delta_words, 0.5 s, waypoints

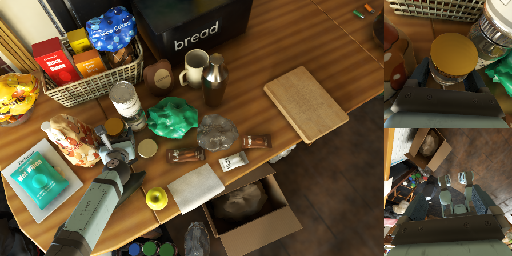R 473 593 106, 0 100 0, 97 0 -26, 94. L -264 818 338, -20 50 84, 97 0 23, 71. Camera 861, -2 91 41, 100 2 0

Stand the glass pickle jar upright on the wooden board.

R right 0 L right 17 up 101 near 64 tipaway 0 close 8
